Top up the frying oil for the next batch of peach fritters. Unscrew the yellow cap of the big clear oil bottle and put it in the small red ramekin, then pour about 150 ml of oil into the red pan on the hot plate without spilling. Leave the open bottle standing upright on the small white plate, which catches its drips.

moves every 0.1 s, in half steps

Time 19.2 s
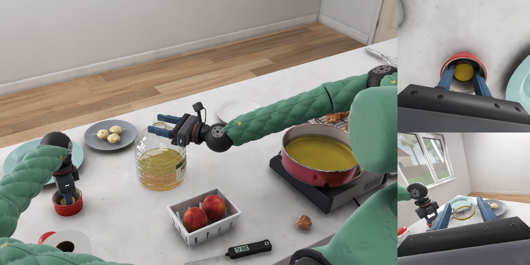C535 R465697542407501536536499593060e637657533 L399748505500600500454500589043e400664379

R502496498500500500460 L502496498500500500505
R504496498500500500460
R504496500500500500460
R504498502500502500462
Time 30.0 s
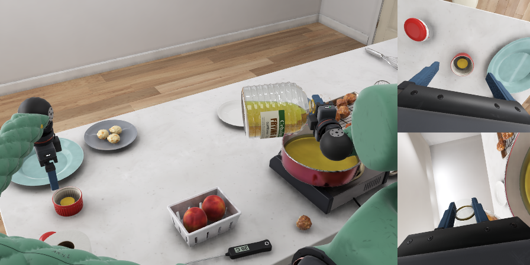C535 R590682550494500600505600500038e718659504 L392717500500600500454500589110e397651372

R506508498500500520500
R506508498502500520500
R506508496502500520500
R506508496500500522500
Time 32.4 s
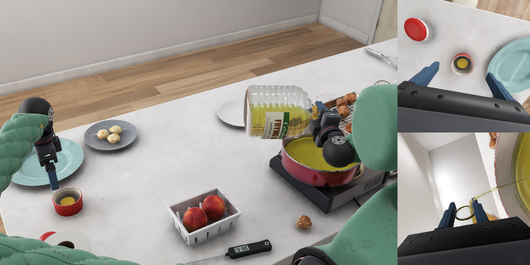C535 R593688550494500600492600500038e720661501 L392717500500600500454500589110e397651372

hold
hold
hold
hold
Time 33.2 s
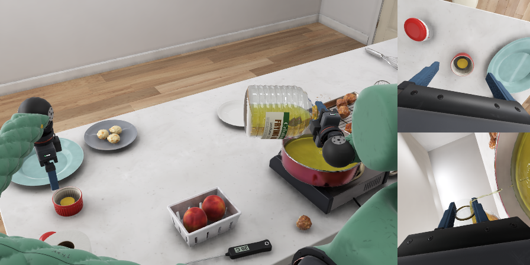C535 R593688550494500600492600500038e720661501 L392717500500600500454500589110e397651372

hold
hold
hold
hold
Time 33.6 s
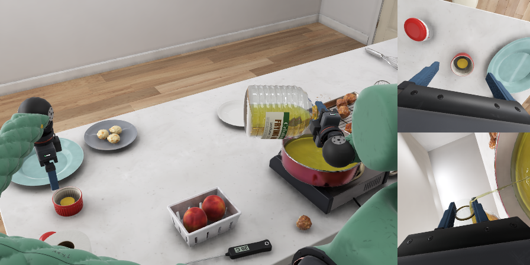C535 R593688550494500600492600500038e720661501 L392717500500600500454500589110e397651372

hold
hold
R500494496500500514500
hold
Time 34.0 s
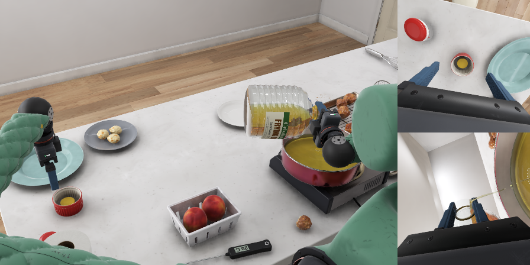C535 R593688550494500600491600499038e720661501 L392717500500600500454500589110e397651372

R500494496
hold
hold
R500492498502500512500
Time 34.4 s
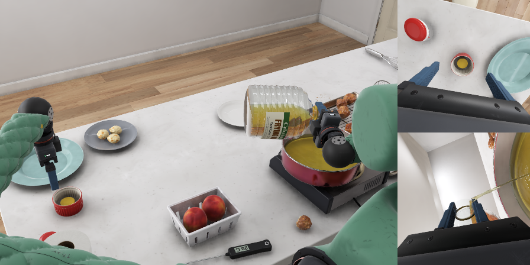C535 R593688550494500600491600499038e720661501 L392717500500600500454500589110e397651372

hold
R500492496502500514500
R500492496
hold
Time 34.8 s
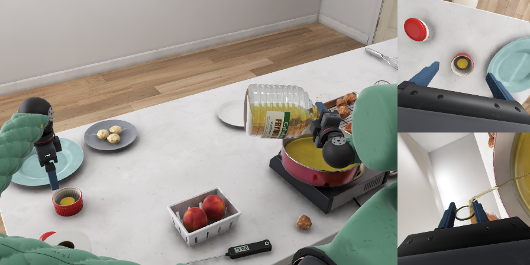C535 R593688550494500600490599500038e720661501 L392717500500600500454500589110e397651372

R500492496500500512500
hold
hold
hold
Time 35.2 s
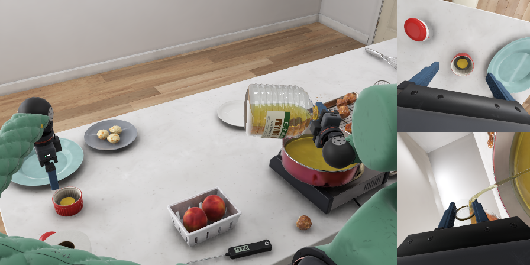C535 R593688550494500600489599499038e720661501 L392717500500600500454500589110e397651372

hold
hold
hold
hold
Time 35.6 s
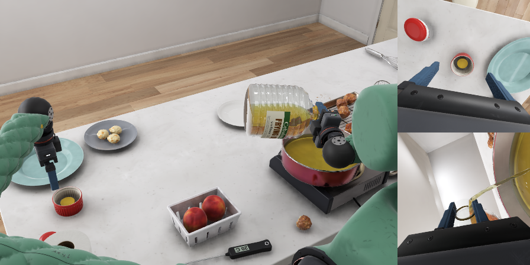C535 R593688550494500600489599499038e720661501 L392717500500600500454500589110e397651372

hold
hold
R500492498502500512500
hold
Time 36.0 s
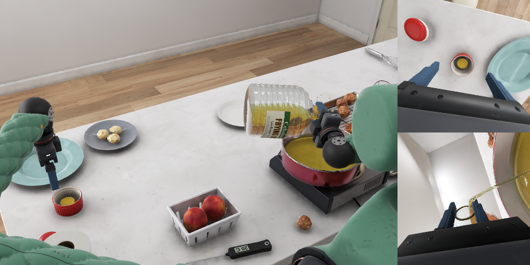C535 R593688550494499600488599500038e720661501 L392717500500600500454500589110e397651372

R500492496500500512500
R498492496500500512500
hold
hold
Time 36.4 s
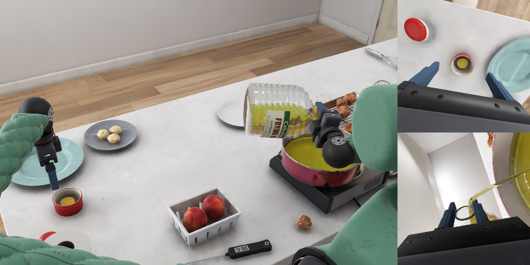C535 R593688550494500600488599499038e720662501 L392717500500600500454500589110e397651372

hold
hold
hold
hold
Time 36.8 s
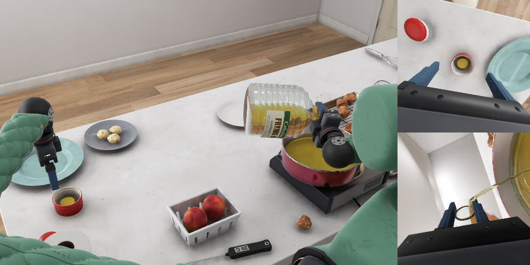C535 R593688550494500600488599499038e720662501 L392717500500600500454500589110e397651372

hold
hold
hold
hold
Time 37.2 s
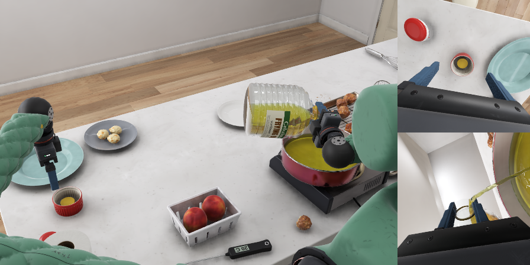C535 R593688550494500600488599499038e720662501 L392717500500600500454500589110e397651372

R500492496
hold
hold
hold
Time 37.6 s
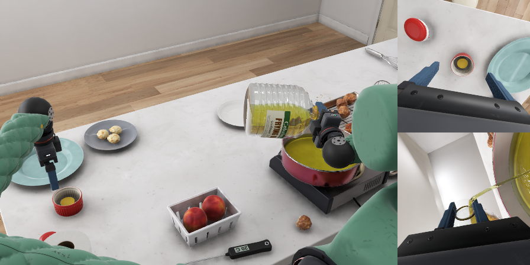C535 R593688550494500600488599499038e720662501 L392717500500600500454500589110e397651372

hold
hold
hold
hold
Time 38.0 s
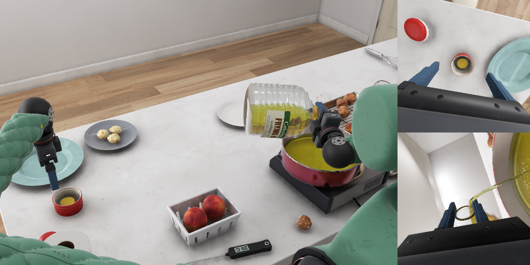C535 R593688550494500600488599499038e720662501 L392717500500600500454500589110e397651372

hold
hold
hold
hold
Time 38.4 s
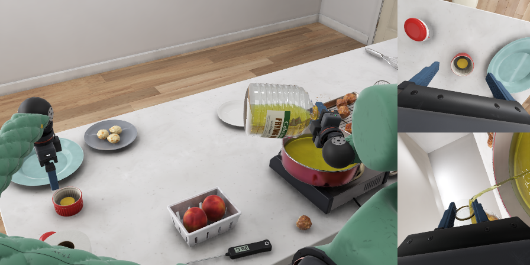C535 R593688550494500600488599499038e720662501 L392717500500600500454500589110e397651372

hold
hold
hold
hold
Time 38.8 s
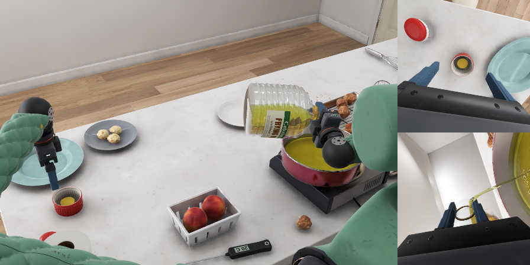C535 R593688550494500600488599499038e720662501 L392717500500600500454500589110e397651372

hold
hold
hold
hold
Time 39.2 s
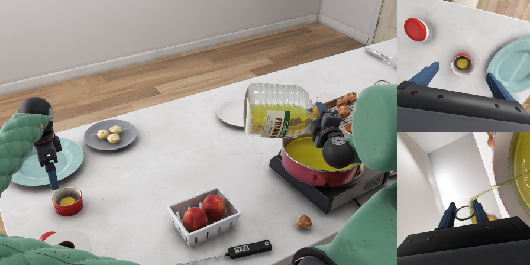C535 R593688550494500600488599499038e720662501 L392717500500600500454500589110e397651372

hold
hold
hold
hold
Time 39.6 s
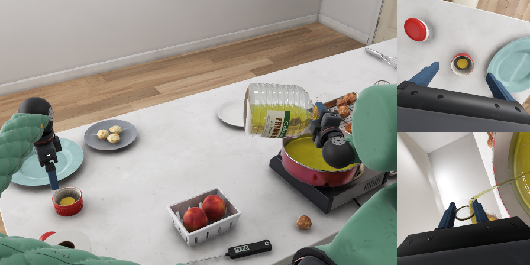C535 R593688550494500600488599499038e720662501 L392717500500600500454500589110e397651372

hold
R494478496502500502500e486492514
R488464496502500494500
R482454496502500490500
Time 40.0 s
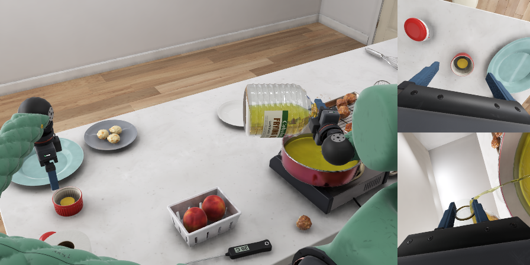C535 R592685550494500600496600500038e719660502 L392717500500600500454500589110e397651372

R480452496502500490500
R478450496502500488500
R476448494502500488500
R472446493502500486500
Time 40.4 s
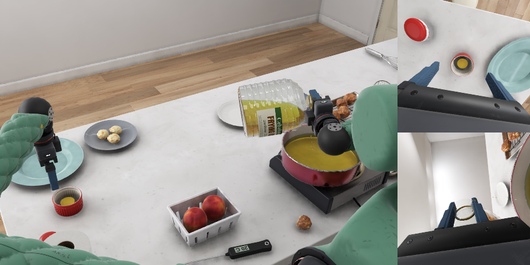C535 R587676549494500600515599501038e716657505 L392717500500600500454500589110e397651372

R470446493504500486500
R464444495504500484500e457482533
R458444495504500482500e449478537
R452444493504500480500e443472541
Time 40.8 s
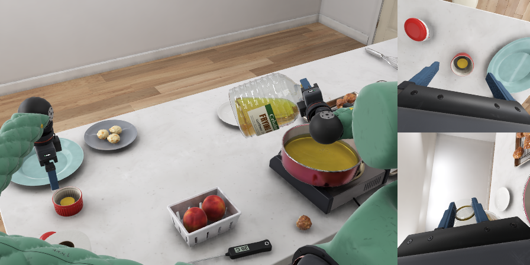C535 R579666549494500600537593502038e708652511 L392717500500600500454500589110e397651372

R446448493502498478500e433474541
R440446493502498476500e427478541
R434444493504500474500e417474544 Le506502520
R432454491504500474500
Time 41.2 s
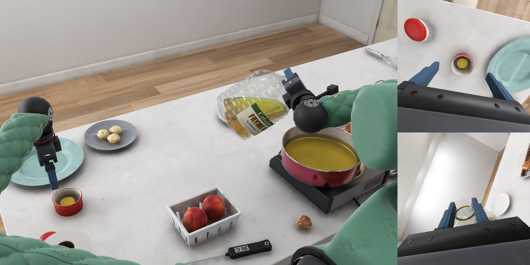C535 R567657548494500600561579504038e695645519 L392717500500600500454500589110e397651372

R426460491505500472500
R424466493503500472500
R422468493503498472500
R418470490503498472500e403464530
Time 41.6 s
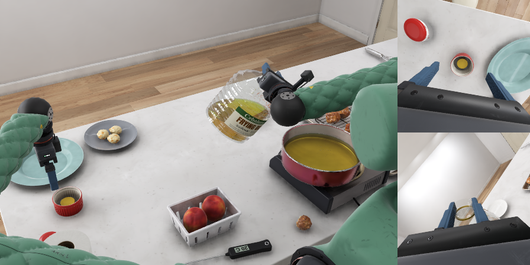C535 R551652547494500600582557505038e677638526 L392717500500600500454500589110e397651372

R416468490505500472500
R408464490505500470500
R406466492503498470500
R408476492503498470500 L502496498
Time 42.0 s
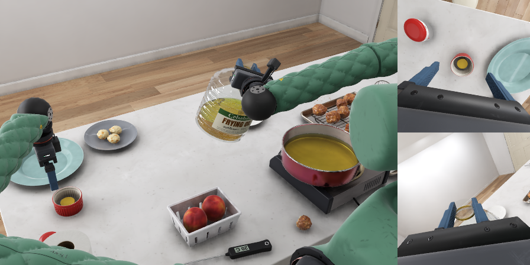C535 R532646546494500600595532506038e656628530 L392717500500600500454500589110e397651372

R414488492505500468500e392460506
R424496499503500468500e406464502
R436496511503500470500e426474501
R465500535502500480500e462494501
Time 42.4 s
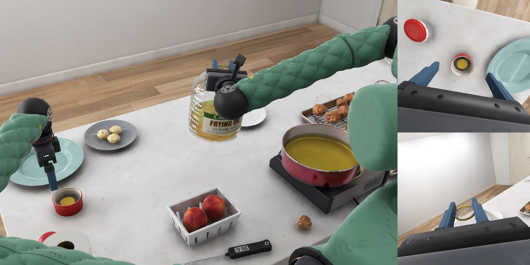C535 R516647547494499600600507506037e638619530 L391717500500600501454500589110e397651372

R493502562502500488500e498504502
R518504586e524510500
R536504601e540516501 L506494500
R544504609500502498500e544518501
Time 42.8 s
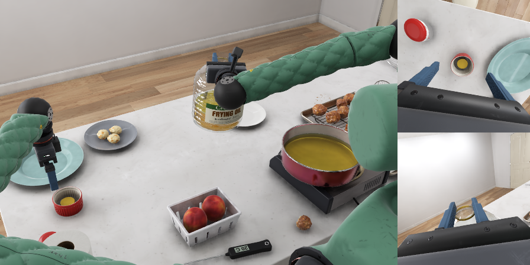C535 R519649565494498600600505506037e643620530 L392717500500600500454500589110e397651372

R544504609e538520501 L502496498
R540504607498502498500e532520501
R540504605e526520500
R542504609e522520500
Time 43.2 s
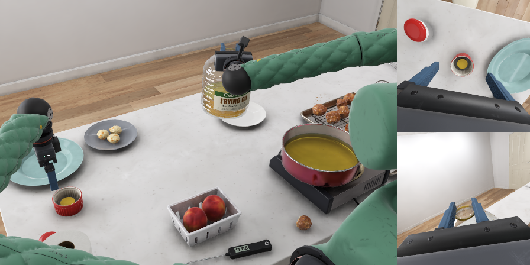C535 R526651588496498600600505504037e651623530 L392717500500600500454500589110e397651372

R544504609498502498500e518518500
R544504607498502498500e508520502
R544506607498502500500e500522504
R542510605e498522504
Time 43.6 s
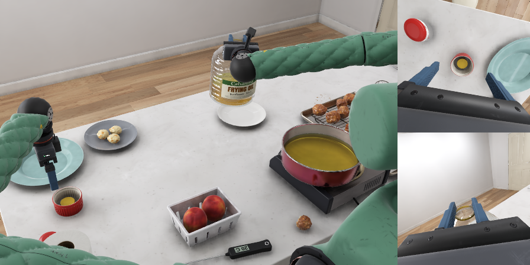C535 R534654611497499600600505503037e657626530 L392717500500600500454500589110e397651372

R538516597e488522506
R536524589498502498500e482528508
R533534577e474530510
R529544565e472532509
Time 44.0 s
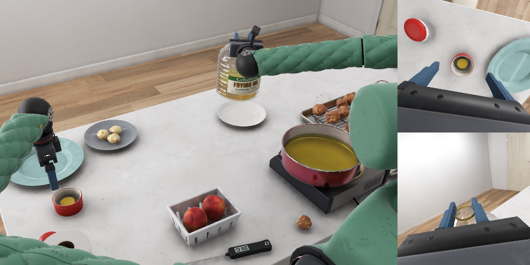C535 R540661630498499600600504502037e657630530 L392717500500600500454500589110e397651372

R523548552498500500500e470534509
R519554544e464540511
R517560536e464546511
R515562528e466544509
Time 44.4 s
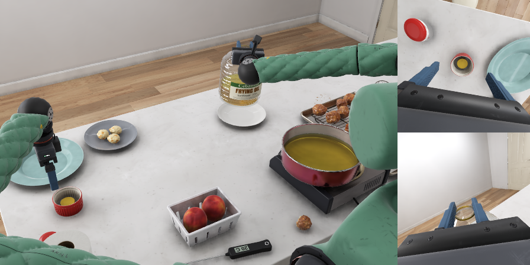C535 R543674639499499600600504501037e655636531 L392717500500600500454500589110e397651372

R514558520e464540509
R510544512e462534509
R508528506e470526505
R504512500e472524505
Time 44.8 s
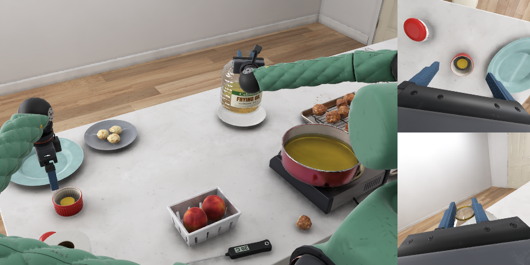C535 R544684643498500600600504502037e654641532 L392717500500600500454500589110e397651371

R502498498e472518505
Re472514505
R502494498502500498500
R502494498502500496500
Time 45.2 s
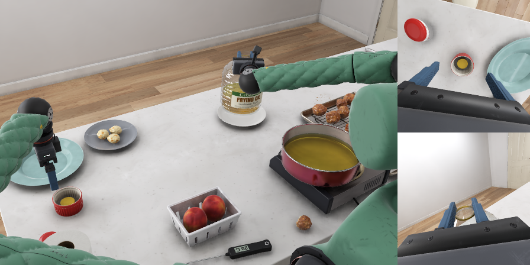C535 R544684643498499600600502502037e653641532 L392717500500600500454500589110e397651371

R502492498502500496500
R502492496500500498500
hold
R502492496502500498500
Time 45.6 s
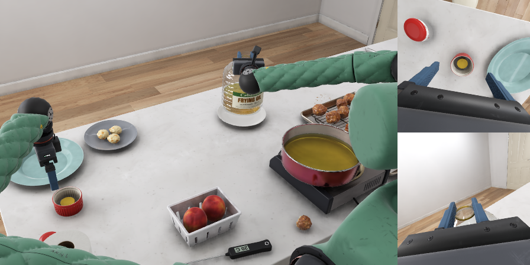C535 R544684643498500600600501502037e653641532 L392717500500600500454500589110e397651372

R502490498
hold
hold
hold
